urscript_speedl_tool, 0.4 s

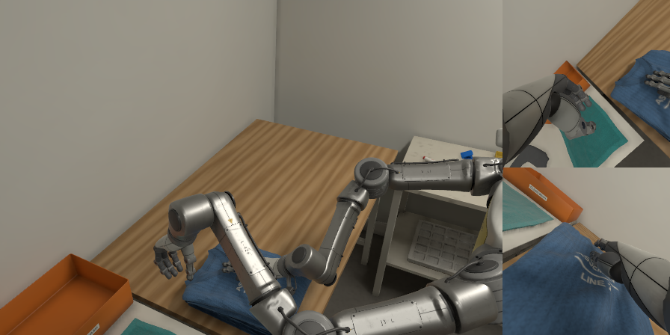R 3 1017 905, -22 97 11, -87 -25 43, 39, tips 30 105 101, 29 154 105, 5 166 110, -19 157 105. L -175 790 761, 16 98 -13, 77 -20 -61, 32, tips 15 -27 134, 25 -74 135, 7 -75 135, -11 -75 131. Base. Camera 1073, 0 54 84, 100 1 0

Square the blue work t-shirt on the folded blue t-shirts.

speedl(in_tool([0.003, -0.001, 0.011, -0.02, 0.00, 0.00]), a=5) # right
rq_move(159) # right
set_thumb([0.000, 0.000, 0.000]) # right
set_index([0.000, 0.000, 0.000]) # right
set_middle([0.000, 0.000, 0.000]) # right
set_ring([0.000, 0.000, 0.000]) # right
speedl(in_tool([0.000, 0.000, 0.000, 0.00, 0.00, 0.00]), a=5) # left
rq_move(177) # left
set_thumb([0.000, 0.000, 0.000]) # left
set_index([0.000, 0.000, 0.000]) # left
set_middle([0.000, 0.000, 0.000]) # left
set_ring([0.000, 0.000, 0.000]) # left
set_base([0.000, 0.000, 0.000])
